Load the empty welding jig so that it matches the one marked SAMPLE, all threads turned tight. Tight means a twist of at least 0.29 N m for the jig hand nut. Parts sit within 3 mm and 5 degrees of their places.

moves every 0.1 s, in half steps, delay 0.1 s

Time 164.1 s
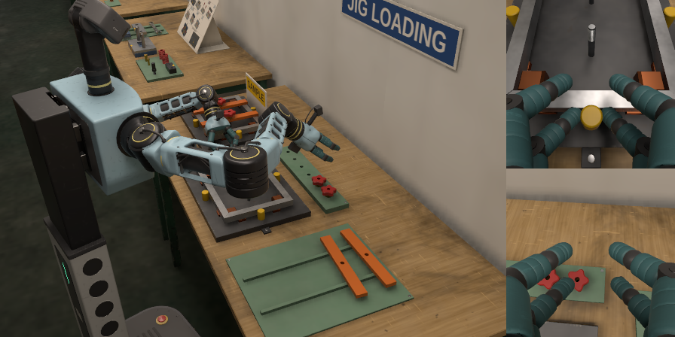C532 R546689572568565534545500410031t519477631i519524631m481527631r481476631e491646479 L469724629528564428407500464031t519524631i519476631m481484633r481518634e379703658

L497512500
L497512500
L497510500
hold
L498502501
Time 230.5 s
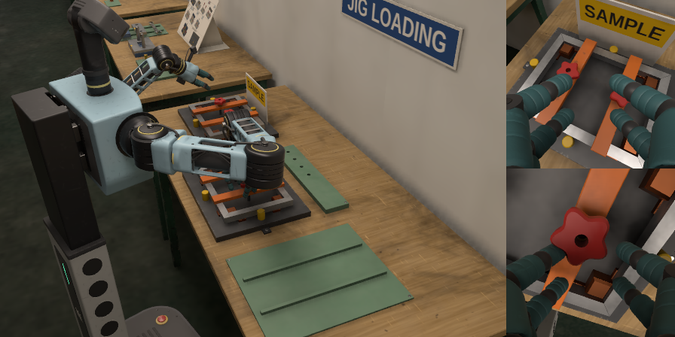C532 R485720573500600500573500431044t518469631i519530631m481529631r481470632e500655499 L448689704553564555572500431031t519524631i519476631m481476631r481527631e357698665

R565500576t501507500e514498571
R539500568t501509500e511496566
R499498536t500502500e505496538
R462498498t500498500r500502500e500500507
R432498458e496500471
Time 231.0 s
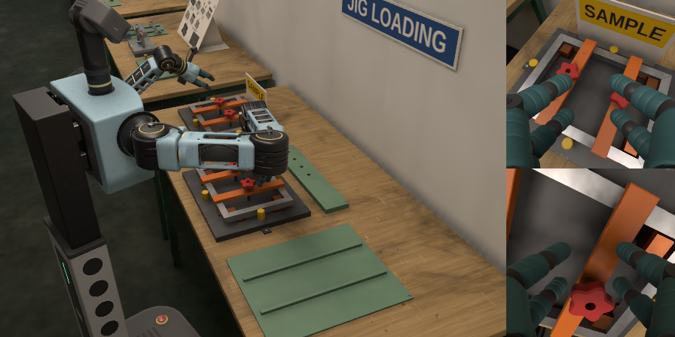C532 R494720587500600500573500431039t519475631i519530632m481529631r481469632e503654511 L449690705553565555572500431031t519524631i519476631m481476631r481527631e357698665

R425500431e493498449
R435500421
R460500430m500497500
R499500461i500498500
R535500497
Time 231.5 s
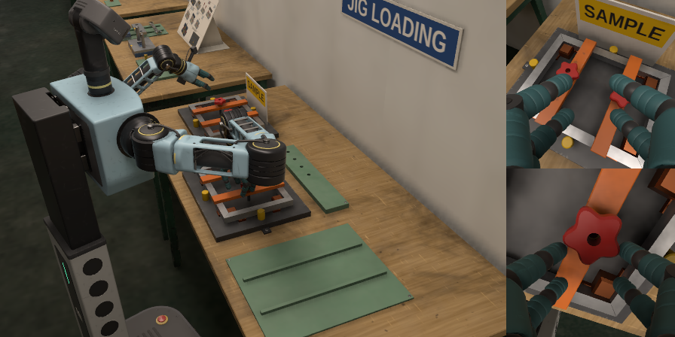C532 R482720573501600501573500431043t519472631i519531632m481530631r481470632e501654501 L448689704553564555572500431031t519524631i519476631m481476631r481527631e357698665

R565500539
R574498568
R565500576t500506499
R539500568t500509499
R500498537t500502500r500502500
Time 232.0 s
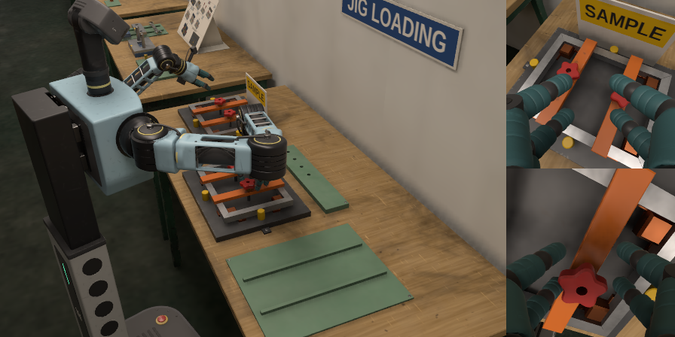C532 R494720583500600500573500431042t519472631i519530632m481529631r481467632e502654506 L448689705553565555572500431031t519524631i519476631m481476631r481527631e357698665

R463498500t500499500
R432498458t500497500
R423500430
R435500421t500499500e488496439
R461500429
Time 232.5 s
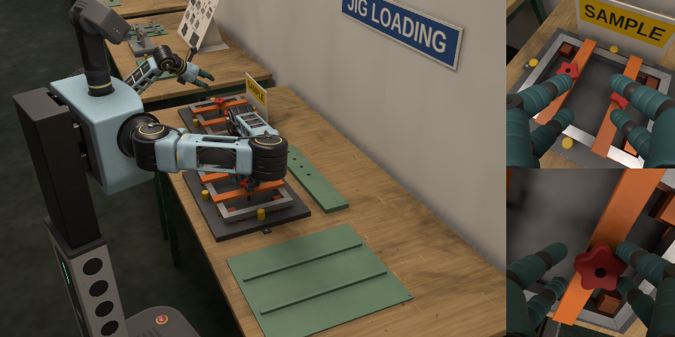C532 R485720579501600501573500431044t519472631i519532632m481531632r481469632e502655506 L448689705553564555572500431031t519524631i519476631m481476631r481527631e357698665

R499500461i500498500
R535500497i500499500
R564500540
R575500567
R565500576t501506500
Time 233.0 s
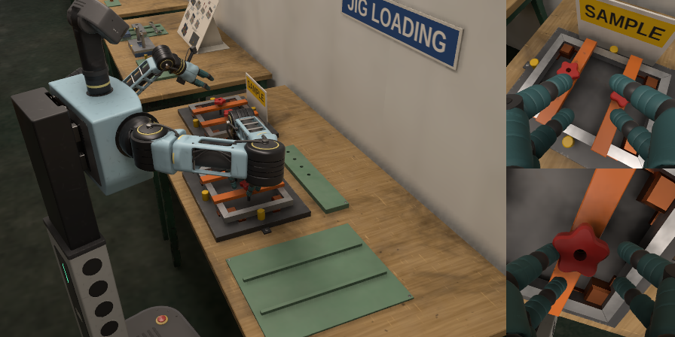C532 R488720576500600500573500432047t518468631i519531632m481530632r481469632e501654500 L448689704553564555572500431031t519524631i519476631m481476631r481527631e357698665

R539500568t501508500
R499500536t500502500
R460498499t500499500r500501500
R432498458t500497500e497492472
R424498432t500498500e492494451
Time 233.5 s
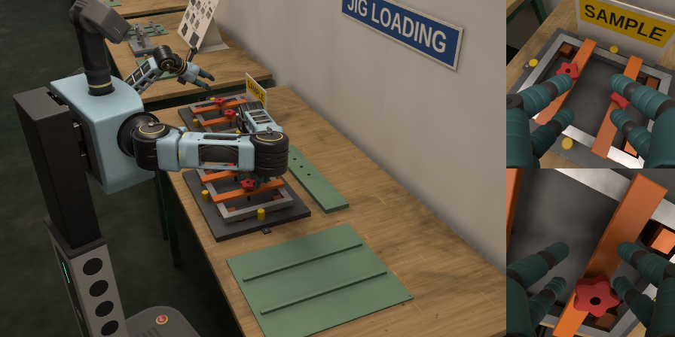C532 R491721585500600500573500431042t519473631i519531632m481530632r481468632e503655511 L448689705553565555572500431031t519524631i519476631m481476631r481527631e357698665

R435500421
R461500429
R501500460m500499500
R536500499i500499500
R564500540
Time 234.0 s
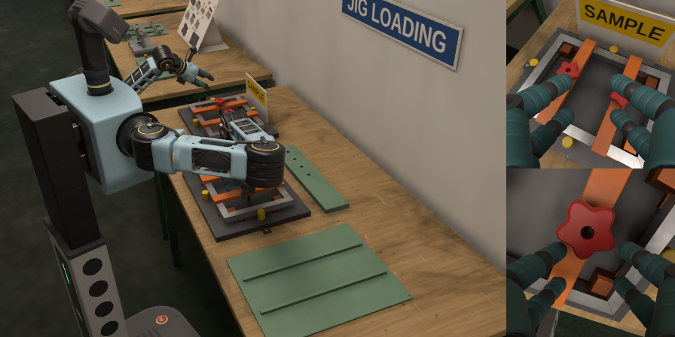C532 R483721572501600501573500431044t519472631i519532632m481530632r481468632e501654499 L448689704553564555572500431031t519524631i519476631m481476631r481527631e357698665

R574500568
R565500576t500506499
R539500568t500508498
R499498536t500502500
R460498499t500499500r500501500
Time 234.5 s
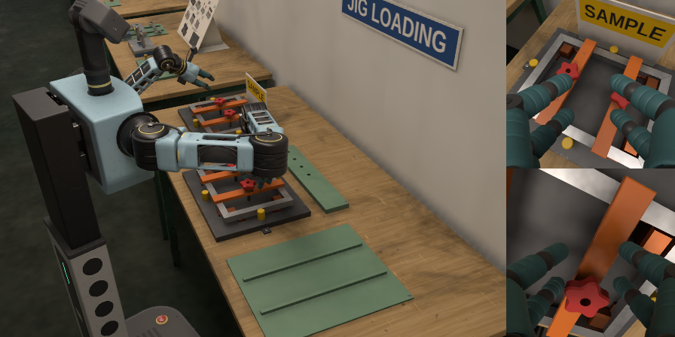C532 R495721586500600500573500431041t519475630i519532632m481530632r481467632e503655509 L449689705553565555572500431031t519524631i519476631m481476631r481527631e357698665

R432498458t500497501e497492472
R425500431e493492449
R435500421e488496439
R463498431
R499500461
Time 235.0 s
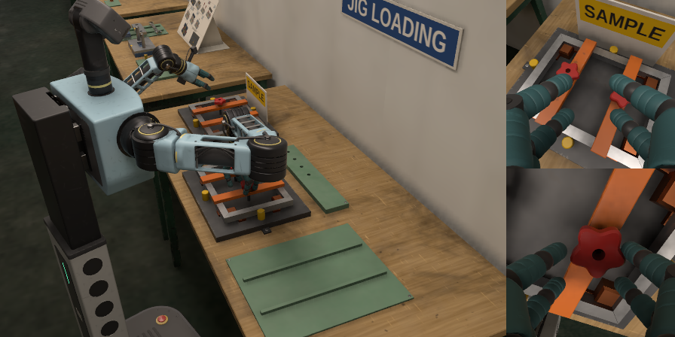C532 R483721576501600501573500431046t519472631i519534632m481531632r481467632e502654504 L448689705553564555572500431031t519524631i519476631m481476631r481527631e357698665

R536500499
R564500540
R576500568
R565500576t501506499
R538500566t501508498
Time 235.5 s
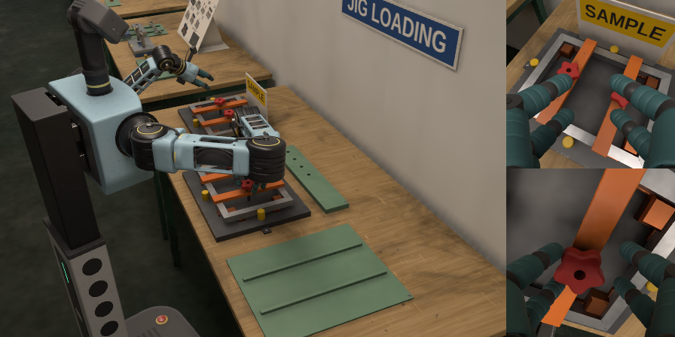C532 R492721580500600500573500432046t519470631i519533632m481530632r481465632e502654503 L448689705553564555572500431031t519524631i519476631m481476631r481527631e357698665

R499498536t500502499
R464498501t500499500r500501500
R453498465t499497501
R459500443
R475500452
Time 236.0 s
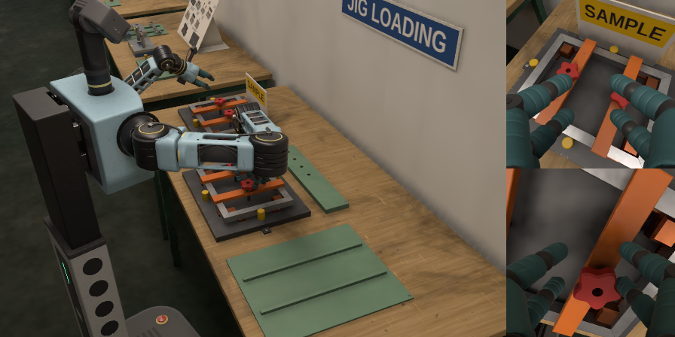C532 R490721583501600500573500431044t519473631i519533632m481532632r481466632e503654510 L448689705553565555572500431031t519524631i519476631m481476631r481527631e357698665

Rt500499500
hold
hold
hold
hold
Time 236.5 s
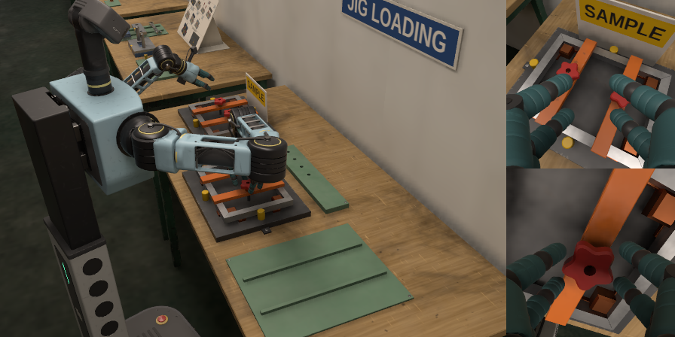C532 R488721579500600500573500431045t518472631i519533632m481530632r481466632e502655504 L448689705553565555572500431031t519524631i519476631m481476631r481527631e357698665

Rt500509500i500491499m500494500r500509499
Rt500509501i500492500r500508500
Rt500509500i500493500m500494500r500508500
Rt500508500i500493500m500494500r500507500
Rt500511499i500493500m500494500r500507500
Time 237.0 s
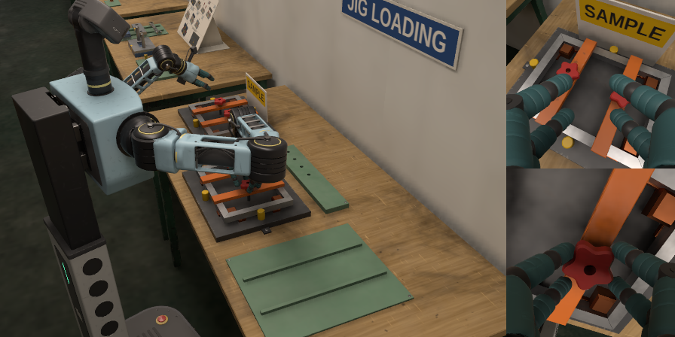C532 R488721579500600500573500431030t518480632i519526632m481524632r481474632e502655504 L448689705553564555572500431031t519524631i519476631m481476631r481527631e357698665

Rt501511499m500494500r500507500
Rt501513497i500493499m500493500r500507499
Rt501516494m500493499r500507499
Rt500516494
Rt499516493r500508498
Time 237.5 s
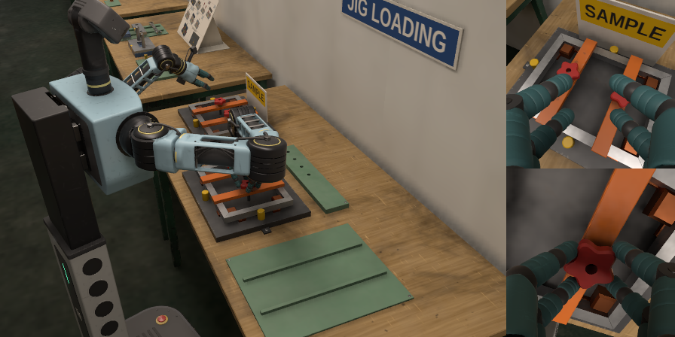C532 R487721579500600500573500431028t520483633i519527633m481522633r481482632e502655504 L448689705553564555572500431031t519524631i519476631m481476631r481527631e357698665

hold
hold
hold
R502500496500538500500t499504499i500492498m500492498r500504499
R500500497500576500500t499507498i500486496m500487496r500510497e501496502
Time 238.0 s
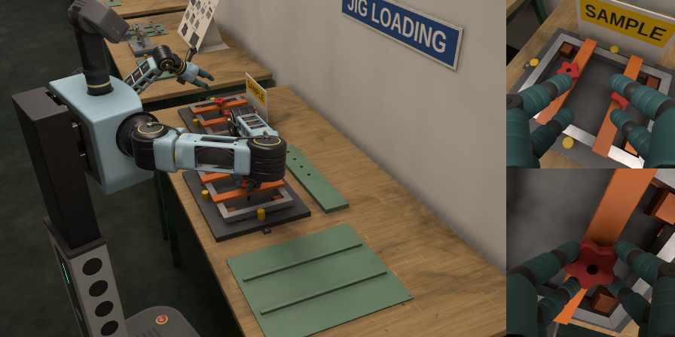C532 R487721579500600500572500431028t519484632i519528633m481523633r481484632e502655505 L448689705553564555572500431031t519524631i519476631m481476631r481527631e357698665

R502500499500594500500t500512495i500481494m500481493r500515494
R500500500502590499500t500515494i500480493m500480492r500518492
R500500500502580499500
R500500500500572500500t500517493i500477492m500478492r500521491
R502500499500568500500t500518492i500474491m500476490r500522490
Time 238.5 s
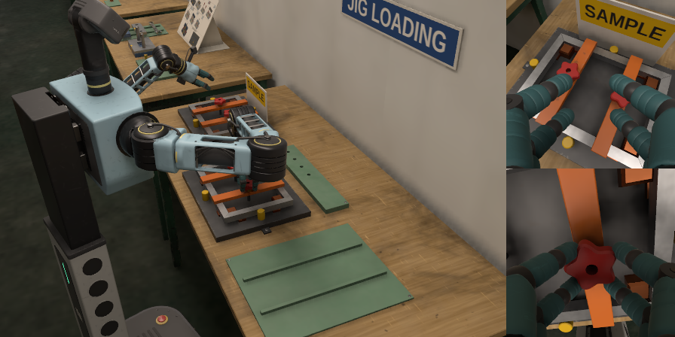C532 R487721580501600500516500401027t519483632i519526632m481520632r481485631e502655505 L448689705553564555572500431031t519524631i519476631m481476631r481527631e357698665

R502500499500568500500t500519492i500473490m500475490r500523489
R500498497500566500500i500471489m500489495r500522489
R500498497500566500500i500471490m500497499
R500498497500566500500t500517493i500472490r500521490
R500498497500566500500m500498500e501496502
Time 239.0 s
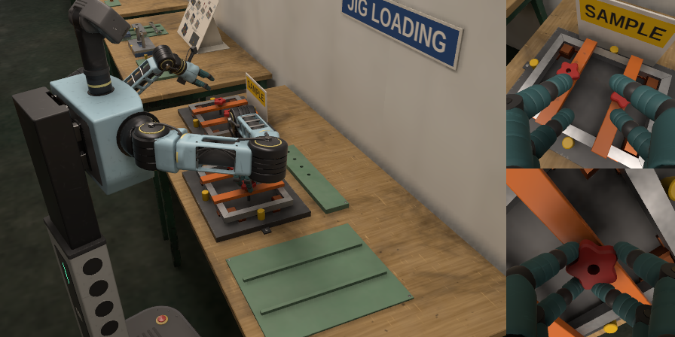C532 R487721580500600500467500406027t519485631i519528632m481508628r481487631e502656506 L448689705553565555572500431031t519524631i519476631m481476631r481527631e357698665

R500498497502566499500i500473491m500498500r500520491
R500498497502566499500m500498500r500519491
R500498497500566500500m500498500
R500500497500566500500t500516493i500473491m500499500
R500500497500566500500
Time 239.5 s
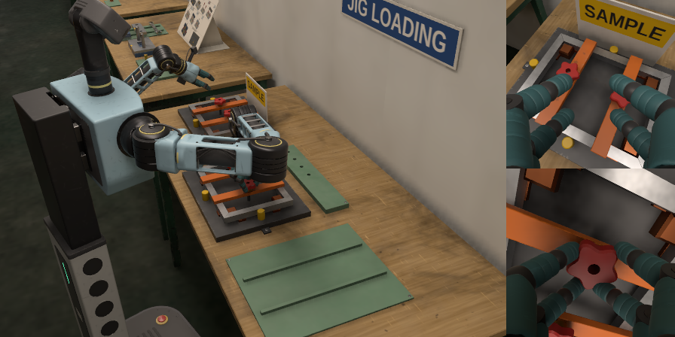C532 R488721581500600500426500433027t519484631i519528632m481509629r481487631e502656506 L448689705553565555572500431031t519524631i519476631m481476631r481527631e357698665

R499498498502568499500
R499498498502568499500
R499498498502566499500
R498498497500552500500t500518493m500494499r500516492
R498498497500540500500t500520491i500470489m500489496
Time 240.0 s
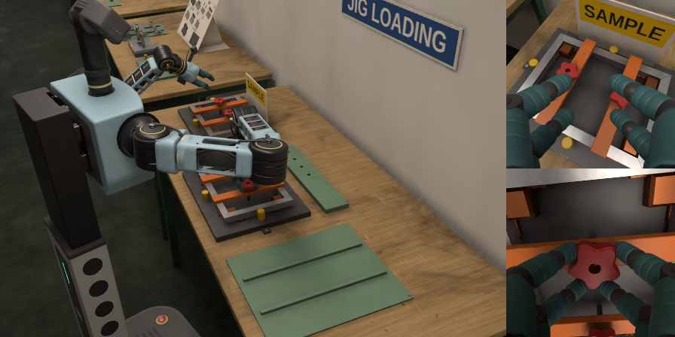C532 R489721581500600500403500476028t519483632i519527632m481515631r481492629e502657506 L448689705553565555572500431031t519524631i519476631m481476631r481527631e357698665

R496498495500528500500m500486494r500511494
R495498494500526500500i500472489r500508495
R495498494500524500500i500473490r500507496
R495498494500524500500t501523491m499484494
R498498497500500500500t501525489i499473489m499482492r499508496
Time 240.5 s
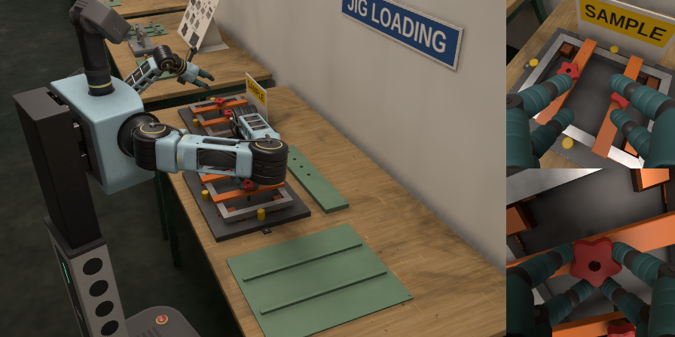C532 R489721581501600500400501495028t518480632i519524631m481515631r481495627e502657506 L448689705553565555572500431031t519524631i519476631m481476631r481527631e357698665

Ri499473489
Ri499472489m499482493r499508497
Ri499472489m499483493r499508497
hold
R499498498500500500500
hold
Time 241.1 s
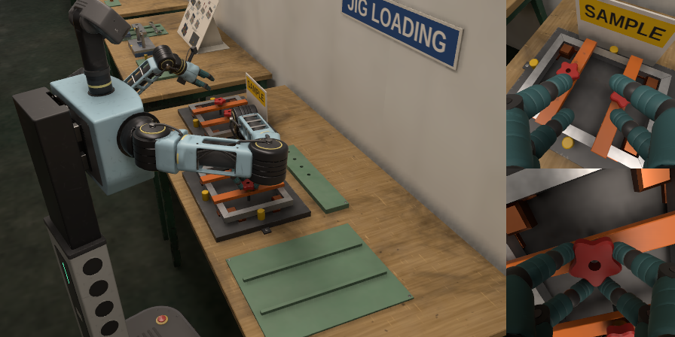C532 R489721581501600500400501493027t518481632i519524631m481514631r481495628e502657506 L448689705553565555572500431031t519524631i519476631m481476631r481527631e357698665

Rt501525489i499472488m499484493r499507496
hold
Ri499472489m499484494r499507497
R499498498500500500500i499471488m499484493r499506497
Ri499471489m499484494r499506498
Ri499471488m499484493r499506497
Ri499471488m499484493r499506497
Rt500517494i499481494m499490496r499504498
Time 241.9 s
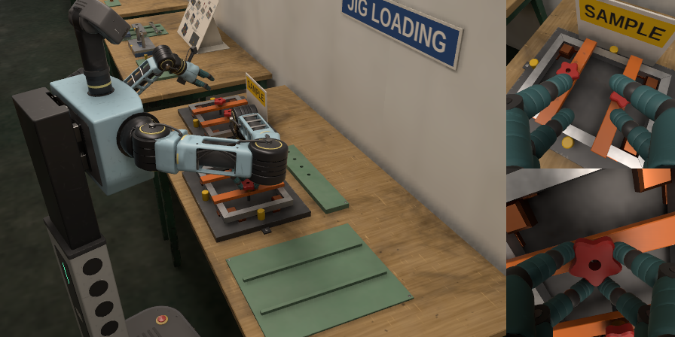C532 R489721581501600500400501492029t519481632i519525632m481515631r481495628e502657506 L448689705553564555572500431031t519524631i519476631m481476631r481527631e357698665

Rt500504499i500495499m500498499r500501500
Rt500498500i500502500m500502500r500498500
Rt500496500i500503500m500503500r500496500
Rt500494500i500506500m500508500r500490501
R499500498t500485499i500515499m500519500r500475502
Rt500489499i500511499m500515500r500477502
Rt500494499i500503499
Ri500496500r500492501
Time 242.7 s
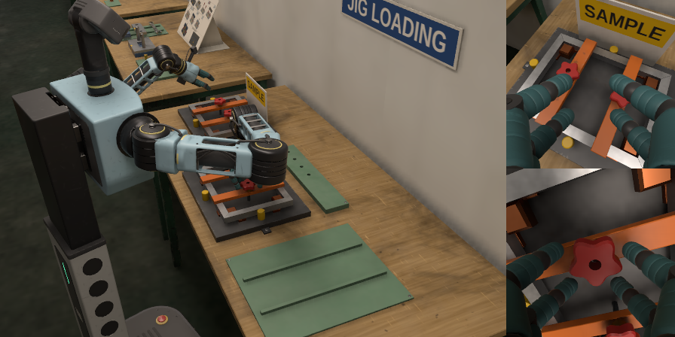C532 R489721581501600500400501492054t519467631i519537631m481530631r481476630e502657506 L448689705553564555572500431031t519524631i519476631m481476631r481527631e357698665

Rt500501500
hold
Rr500499500
Ri500499500
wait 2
R498486497500502500500
R498470494500504500500
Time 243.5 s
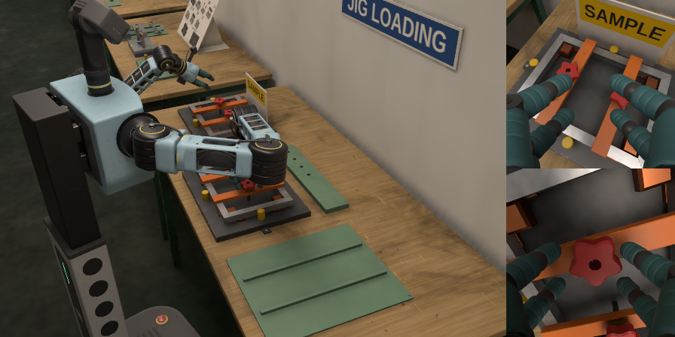C532 R489721581501600500400501492050t519467631i519533631m481533631r481467631e502657506 L448689705553564555572500431031t519524631i519476631m481476631r481527631e357698665

R498444494
R499426496500498500500
R510416490494486499500
R526418481486468498500
R553432467474442494500
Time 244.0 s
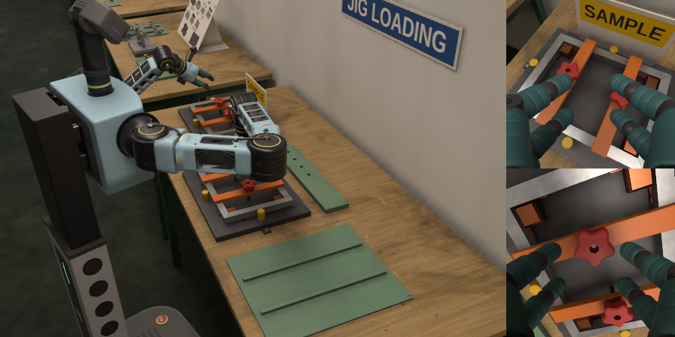C532 R489709580501600500400501491050t519467631i519533631m481533631r481467631e502653505 L448689705553564555572500431031t519524631i519476631m481476631r481527631e357698665

R577446457463416487500
R600458450458398479500
R614462453458390469500e498474497
R621464459462386461500e494476477
R625464469467386455500e488480457
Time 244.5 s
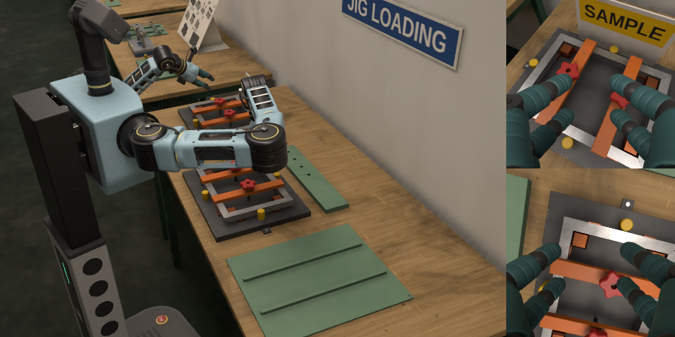C532 R507697571518596481424502435050t519467631i519533631m481533631r481467631e502648505 L448689705553565555572500431031t519524631i519476631m481476631r481527631e357698665

R625464482475386449500e482494434
R620464492486386446500e471504412
R611466504495388445500e461514398
R597468509503394449500
R574474511505414459500
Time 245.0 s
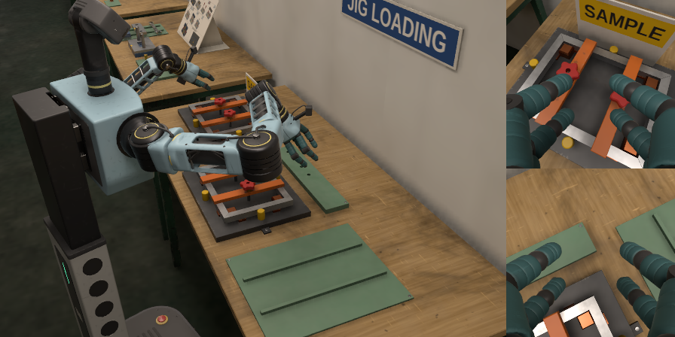C532 R535689568561579502501502400050t519467631i519533631m481533631r481467631e497646491 L448689705553564555572500431031t519524631i519476631m481476631r481527631e357698665

R550480508508438470500
R526488506506464481500
hold
hold
hold
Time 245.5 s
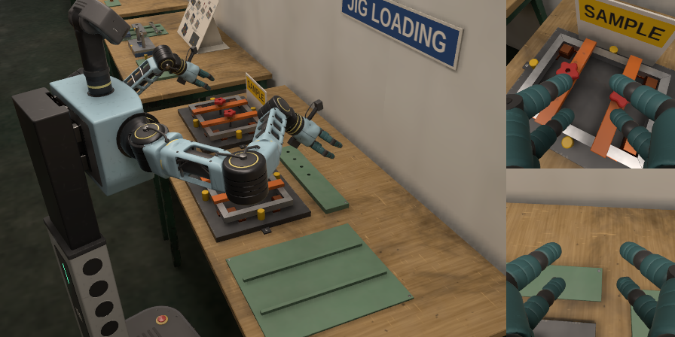C532 R546685571569565533544500410050t519467631i519533631m481533631r481467631e490650478 L448689704553564555572500431031t519524631i519476631m481476631r481527631e357698665

hold
hold
hold
hold
hold
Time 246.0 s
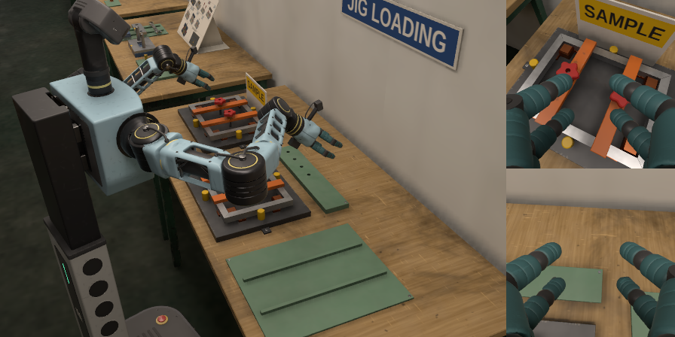C532 R546685571569564534544500410050t519467631i519533631m481533631r481467631e490650478 L448689704553564555572500431031t519524631i519476631m481476631r481527631e357698665

hold
hold
hold
hold
hold
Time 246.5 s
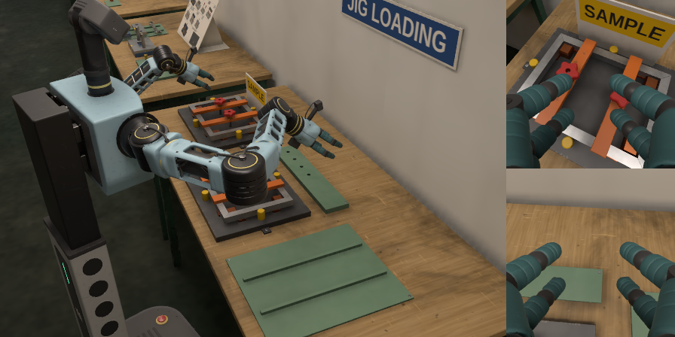C532 R546685571569564534544500410050t519467631i519533631m481533631r481467631e490650478 L448689704553564555572500431031t519524631i519476631m481476631r481527631e357698665

done
